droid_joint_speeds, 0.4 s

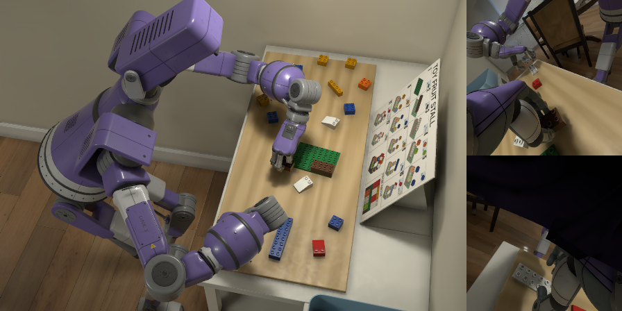R joints 87 63 -62 112 110 -107 -110, 343 -253 45, 0 1 -100, -95 32 1, 26, tips 16 18 107, 16 75 108, 7 43 75, -10 40 66. L joints 85 26 -47 95 89 -94 -55, 463 27 61, 0 0 -100, 39 92 0, 25, tips 16 -26 124, 24 -67 125, 6 -67 125, -10 -43 56. Torso joints 352. Base. Camera 507 -1076 1498, -10 61 -79, 99 10 -5

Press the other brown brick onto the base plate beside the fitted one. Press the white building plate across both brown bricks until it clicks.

[-0.01, 0.00, -0.01, 0.02, -0.02, -0.02, -0.04, 0.72, 0.000, 0.000, 0.000, 0.000, 0.000, 0.000, 0.000, 0.000, 0.000, 0.000, 0.000, 0.000, 0.06, 0.01, 0.06, -0.38, -0.05, 0.05, -0.19, 0.89, 0.000, 0.000, 0.000, 0.000, 0.000, 0.000, 0.000, 0.000, 0.000, 0.000, 0.000, 0.000, 0.000, 0.000, 0.000, 0.000]
